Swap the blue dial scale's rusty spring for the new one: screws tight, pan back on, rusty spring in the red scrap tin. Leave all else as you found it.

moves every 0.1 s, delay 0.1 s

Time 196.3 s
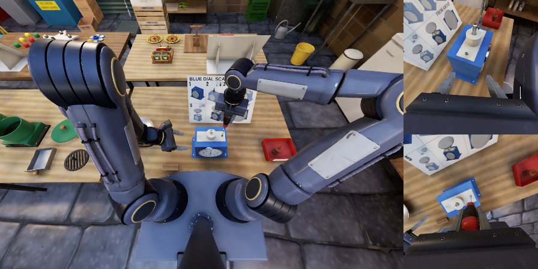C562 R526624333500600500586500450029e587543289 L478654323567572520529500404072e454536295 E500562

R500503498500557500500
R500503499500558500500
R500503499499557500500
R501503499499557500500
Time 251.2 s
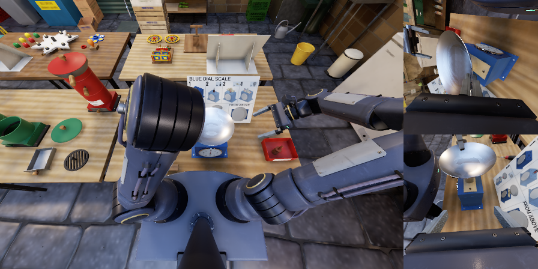C562 R562634333428570500500500600109e595543273 L490637328571569516433572484002e486539279 E500562

hold
hold
hold
hold
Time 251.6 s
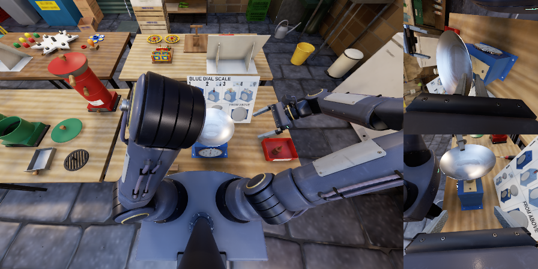C562 R562634333428570500500500600109e595543273 L491637328570569516433572484032e486540279 E500562

hold
hold
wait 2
L492493497
L484485495
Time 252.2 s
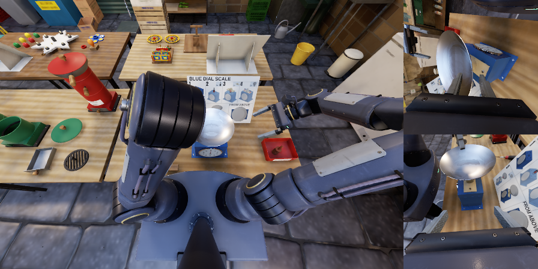C562 R562634333428570500500500600109e595543273 L490637327570569516433572484039e486540279 E500562

L474475493
L467468492500500500540e481486483
L464465491500500500540e483488483
L466467491500500500540e485491484
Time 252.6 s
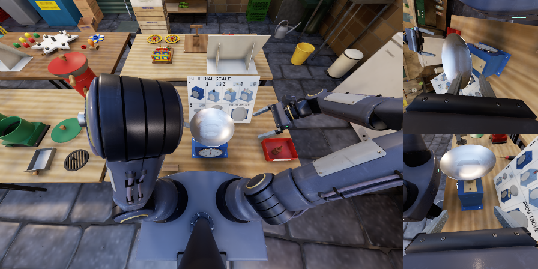C562 R562634333428569500500500600109e595543273 L478625325570569516433572484039e478534272 E500562

L474475493500500500540
L483484495499501500540
L490490497499501500540
L495495498500500500540
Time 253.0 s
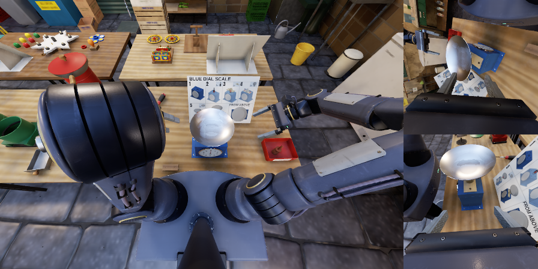C562 R562634333428570500500500600109e595543273 L470617323570569515433572484079e474532269 E500562

L498498499501500500531
hold
hold
hold
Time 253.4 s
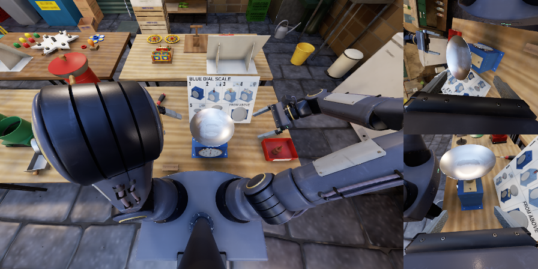C562 R562634333428570500500500600109e595543273 L469617323570569516433572484110e474532269 E500562

hold
hold
hold
hold
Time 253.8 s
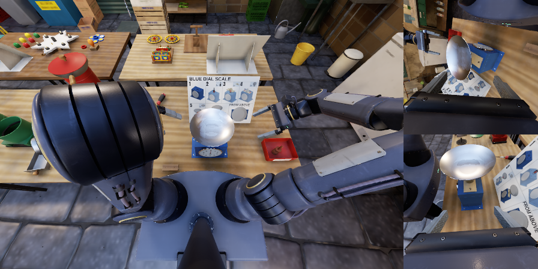C562 R562634333428570500500500600109e595543273 L469617323570569516433572484110e474532269 E500562

hold
hold
hold
hold
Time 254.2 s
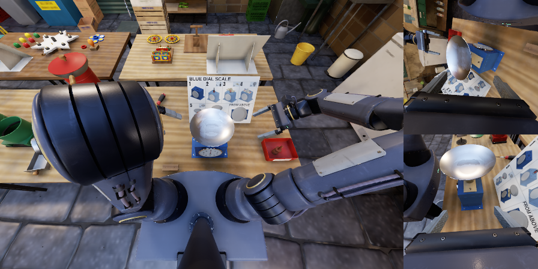C562 R562634333428570500500500600109e595543273 L469617323570569516433572484110e474532269 E500562

done
